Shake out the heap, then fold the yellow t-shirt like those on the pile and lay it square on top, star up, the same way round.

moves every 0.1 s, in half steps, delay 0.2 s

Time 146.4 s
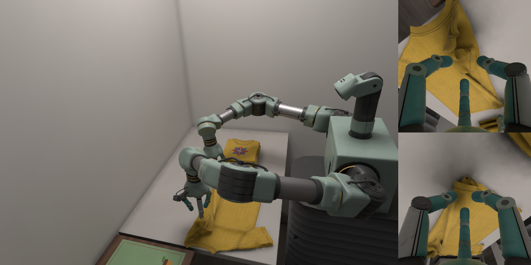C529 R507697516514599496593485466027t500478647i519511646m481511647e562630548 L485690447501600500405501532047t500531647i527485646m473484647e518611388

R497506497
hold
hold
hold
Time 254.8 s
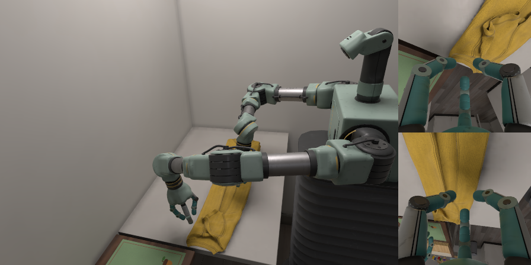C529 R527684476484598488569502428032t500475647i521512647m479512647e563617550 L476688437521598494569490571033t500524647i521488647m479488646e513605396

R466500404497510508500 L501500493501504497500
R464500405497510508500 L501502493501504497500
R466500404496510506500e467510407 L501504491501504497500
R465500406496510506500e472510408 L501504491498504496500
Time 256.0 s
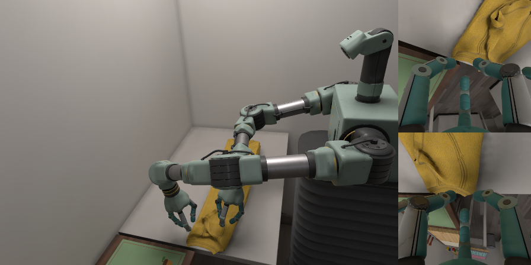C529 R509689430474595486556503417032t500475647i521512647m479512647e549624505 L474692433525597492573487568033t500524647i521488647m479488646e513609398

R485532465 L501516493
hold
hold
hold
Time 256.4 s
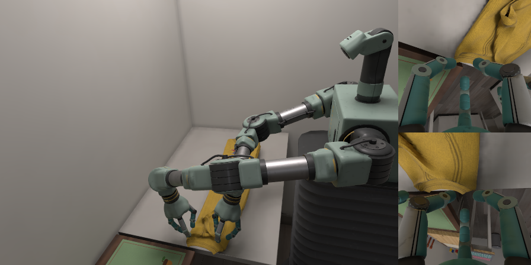C529 R504698420471595486552503414032t500475647i521512647m479512647e550631493 L473698430525597492573487568033t500524647i521488647m479488646e513613398

hold
hold
R504496500 L504496500
hold
L507494501
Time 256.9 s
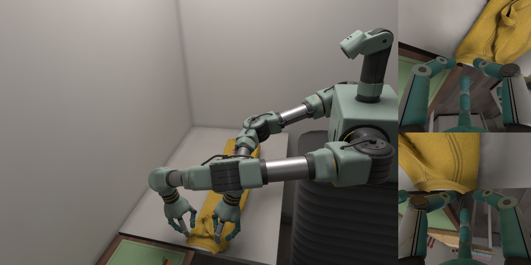C529 R504698420471595486552503414032t500475647i521512647m479512647e550631492 L473698430525597492573487568033t500524647i521488647m479488646e513613398

R503496503
hold
L504496500
hold
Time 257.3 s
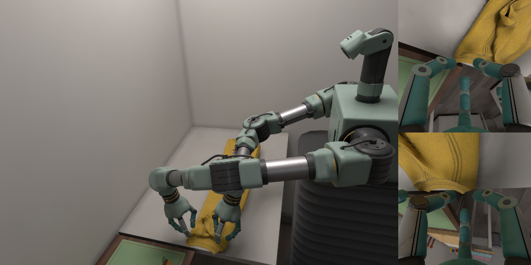C529 R504698420471595485552503414032t500475647i521512647m479512647e550631492 L474698431524597492573487568033t500524647i521488647m479488646e513613398

R503502501 L504502500
R503510501 L504510500501502502500
R503520501 L504520500502502504500
R502526499 L504526500502502506500
R502530499 L506530500500500506500
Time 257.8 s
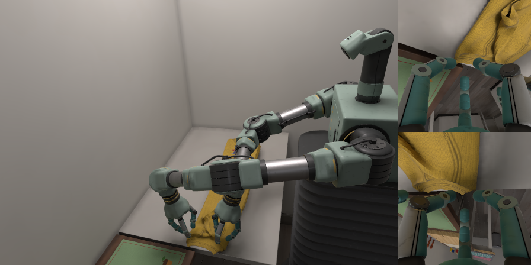C529 R504699420471595486552503414032t500475647i521512647m479512647e550632492 L473699431524597492573487567033t500524647i521488647m479488646e513613398

R500530500 L506532500500500506500
R500530500 L504530498500500506500
R500528500 L504526498502500506500
R502520499 L504520500502500506500
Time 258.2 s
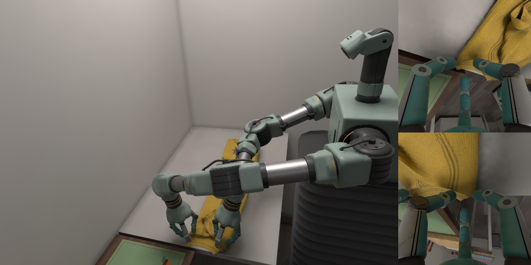C529 R504704420471595486552503414032t500475647i521512647m479512647e552635491 L474705430521598493574489567033t500524647i521488647m479488646e514616397

R503510501
hold
hold
L504496500
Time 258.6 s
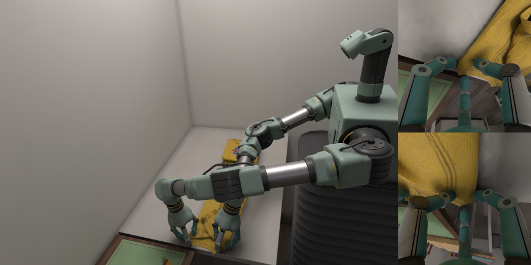C529 R504708420471595486552503414032t500475647i521512647m479512647e553638490 L473708430518598494574490567033t500524647i521488647m479488646e514618396

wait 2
R502500499 L504500500
L504502500
R502502499 L506504500
R503502501 L506502500
R501504502 L506502500
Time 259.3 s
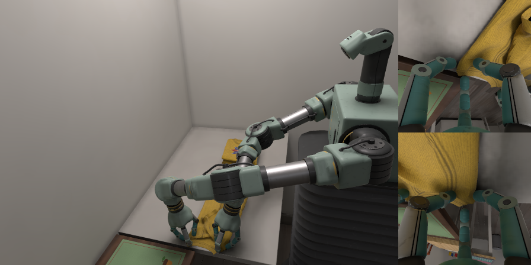C529 R504709420471595485552503414032t500475647i521512647m479512647e553638490 L474709430518598494574490567033t500524647i521488647m479488646e514619396

L504504500
Ri502500501 L504504500
hold
hold
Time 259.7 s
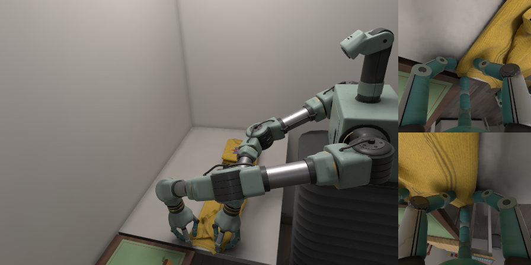C529 R504709420471595485552503415031t500475647i519512646m479512647e553639489 L474709430518598494574491567032t500524647i520488646m479488646e514619396

R501500502t500504500i499499501m504498500 Lt500496500i498501501m503501500
Rt500505500i498498501m504497500 Lt500495500i498502501m504502500
R501502502t500505500i498498501m504497500 Lt500495500i497502501
Rt500505500i497498501m504497500 Lt500495500i497502501m504502500
Rt500505500i497498501m505497500 Lt500495500i497502501
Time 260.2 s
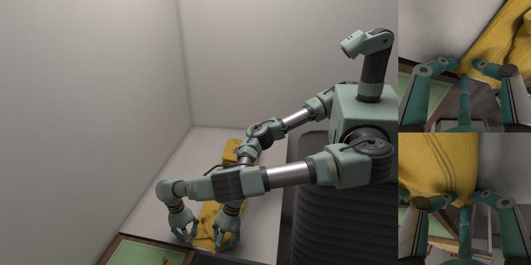C529 R504709419471595485552503415028t500478647i518511646m481511647e553639489 L474710430518598494574491567029t500522647i519489646m480489646e514619396

Rt500505500i497498501m505498500 L506502500t500495500i497502501m504502501
R501502502t500505500i497498501m505497500 Lt500494499i496502500m504502500
Rt500505500i496497500m505497500 Lt500494500i496502500m504503500
Rt500505500i496497500m505497500 Lt500495500m505503500
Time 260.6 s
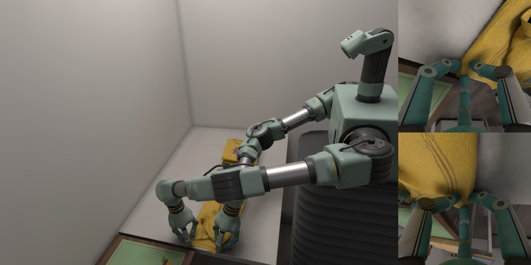C529 R504709419471595485552503415016t500484647i514508646m486508647e553639489 L474710430518598494574491567018t500517647i514492646m484491646e514619396

Rt500506499i496497500m505497499 L504502498t500495500i496502500
Rt500506499i496497500m506497499 L504504498t500494499i496503500m505503499
R503502501t500506499i496497499m506497499 Lt500499499i496503500m506503499
Rt500501499i495496499m506496499 Li495503499m506503499
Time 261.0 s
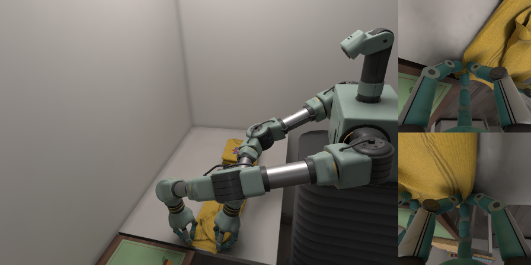C529 R503709420471595485552503414005t500489647i509506647m491505647e553639489 L474710430518598494574490567008t500511647i510494647m489494647e514619396

Ri499498499m507495498 Li496502499m506504499
Rt500514493i485490490m516490489 L506504500i498501499m507504499
R501504502t500525486i473484478m528484476 Lt500488494i485508491m516508490
Rt500533477i465479465m536479462 L506502500t500477486i472515478m528515477
R503502501 Lt500469478i463520464m536520463
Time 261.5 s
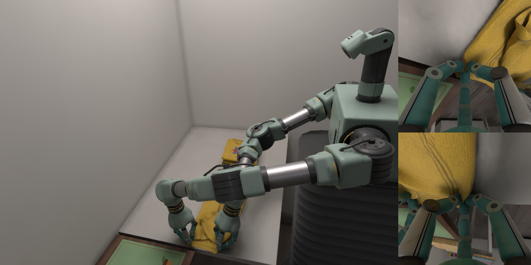C529 R503710419471594485552503415001t500489647i507505647m494503648e553639489 L474710430518598494574491567005t500512647i509496648m492496648e514619396

Ri466479466m536479463 L504502500t500470479i463520465m535519464
Rt500531478 Li463519466m535519465
hold
hold
L504504500
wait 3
R503504501
hold
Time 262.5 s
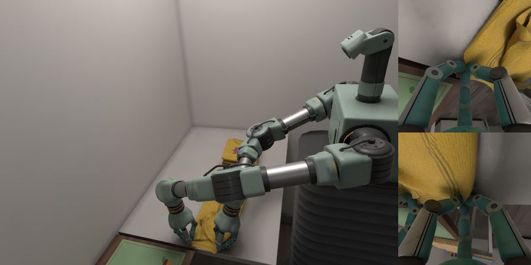C529 R503710419471594486552503414000t500491647i506505646m494503648e553639489 L474710430518598494574490567002t500510646i509497646m494497647e514620396

L504502500
R503502501
hold
hold
L504504500
hold
hold
L504502500
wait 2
R506486504 L506486504
R508470509500498500500 L508470509
R510454513 L511454515
R511446517 L510444518t500475484i469517474m530516473
R512442519 L513440521t500481489i475513482m524513481
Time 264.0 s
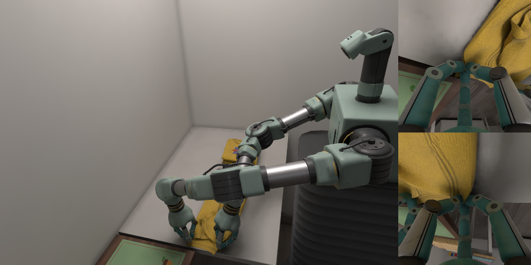C529 R504708420471595486552503415000t500491647i506505646m494503648e553638490 L474708431518598494574490567002t500510646i508497646m494497647e514618396

R514440522 L512438523t500486493i480510488m518510487
R515440524 L514440527
R516442528 L512438529
R516440532 L514438533i480510487
